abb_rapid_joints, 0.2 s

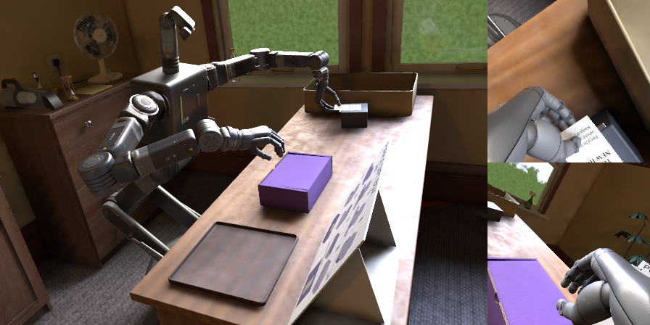R joints 59 73 -44 116 96 -35 -4, 511 -214 952, 29 43 -85, 69 53 50, 16, tips 15 31 124, 21 63 125, 4 62 125, -13 63 122, -27 65 109. L joints 101 71 -91 87 87 -83 -154, 540 484 862, 71 12 -70, 69 11 72, 13, tips 15 -31 124, 21 -59 126, 4 -61 125, -12 -58 122, -28 -61 109. Torso joints 193. Base. Camera 932 -1201 1446, -42 80 -43, 90 41 -12
T_ROB_R: MoveAbsJ [59.1,72.8,-44.3,116.2,95.8,-34.8,-3.8], vmax, fine, tool0;
T_ROB_R: g_MoveTo 16.1;
T_ROB_R: Set_thumb [14.8,31.0,124.1];
T_ROB_R: Set_index [21.1,62.7,125.2];
T_ROB_R: Set_middle [4.3,61.6,125.0];
T_ROB_R: Set_ring [-12.7,62.8,121.6];
T_ROB_R: Set_little [-27.1,64.7,109.4];
T_ROB_L: MoveAbsJ [100.6,70.5,-91.3,87.2,86.8,-82.7,-153.7], vmax, fine, tool0;
T_ROB_L: g_MoveTo 13.4;
T_ROB_L: Set_thumb [15.0,-31.5,124.1];
T_ROB_L: Set_index [20.8,-58.8,125.6];
T_ROB_L: Set_middle [4.3,-60.9,125.1];
T_ROB_L: Set_ring [-12.4,-58.0,121.9];
T_ROB_L: Set_little [-27.7,-61.5,109.3];
Set_torso [193.3];
Set_base [0.0,0.0,0.0];

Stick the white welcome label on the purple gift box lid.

T_ROB_R: g_MoveTo 15.9;
T_ROB_R: Set_thumb [14.9,30.7,124.2];
T_ROB_R: Set_index [21.3,62.7,125.3];
T_ROB_R: Set_middle [4.3,61.1,124.7];
T_ROB_R: Set_ring [-12.9,62.1,121.6];
T_ROB_R: Set_little [-27.1,64.8,109.4];
T_ROB_L: g_MoveTo 6.0;
T_ROB_L: Set_thumb [15.0,-35.5,124.1];
T_ROB_L: Set_index [20.7,-52.9,125.6];
T_ROB_L: Set_middle [4.3,-56.9,125.0];
T_ROB_L: Set_ring [-12.4,-52.0,121.9];
T_ROB_L: Set_little [-27.7,-55.5,109.3];
Set_base [0.0,-0.2,0.0];
